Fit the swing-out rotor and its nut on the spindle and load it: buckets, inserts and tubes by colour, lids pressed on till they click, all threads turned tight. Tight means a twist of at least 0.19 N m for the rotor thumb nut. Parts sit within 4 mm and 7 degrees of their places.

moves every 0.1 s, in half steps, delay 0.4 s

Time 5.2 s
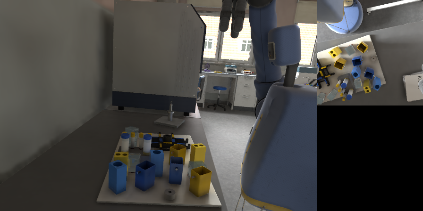C514 R546481402500600499463499407152t500408677i515590678m485590678e601433500

R504498501499506498500
R504500501499510496500
R503502503499516496500
R505502505498522493500
R507502504496526491500
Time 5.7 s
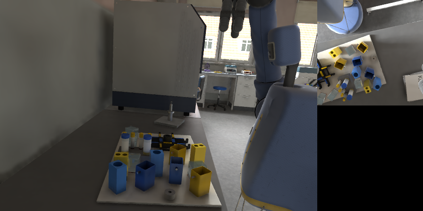C514 R546481402501600499462499407152t500408677i515590678m485590678e602433501

R505504505497532489500
R502506507497538487500
R502506507497542485500e492496535
R502508507498546483500
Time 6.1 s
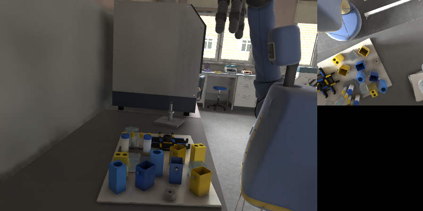C514 R547482402506600497448500415152t500408677i515590678m485590678e600433504

R500508508498550483500
R496510507498556483500
R492512508498558481500
R489516512499562479500
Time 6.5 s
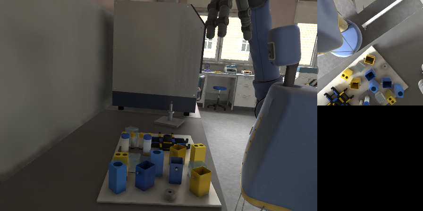C514 R547484404516598492424507435152t500408677i515590678m485590678e598432511

R484520515501566480500
R480522516503568478500e497500557
R475524517505570479500e491502562
R470530524506574477500
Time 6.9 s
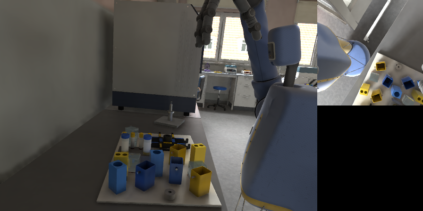C514 R546487405524596484407518467152t500408677i515590678m485590678e596432518

R467534527508576477500
R463540532509576478500
R462546536511576478500e496506561
R461550544511576478500e493510564
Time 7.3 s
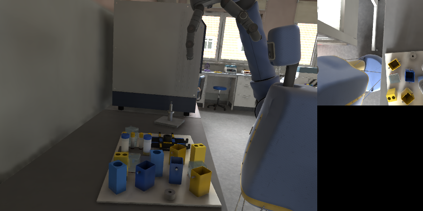C514 R540493410530591472410537524152t500408677i515590678m485590678e593433533

R459554552513576479500e495510563
R459560558515576481500e496512559
R460564564517576481500e496512559
R462566571519576482500e497514557
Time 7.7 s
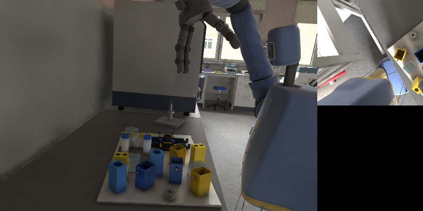C514 R532502417528589463440546566152t500408677i515590678m485590678e592434542

R467568578521574482500e498514553
R472570584520570484500e498514551
R477570589520568486500e499514549
R480570590522566487500e499516545
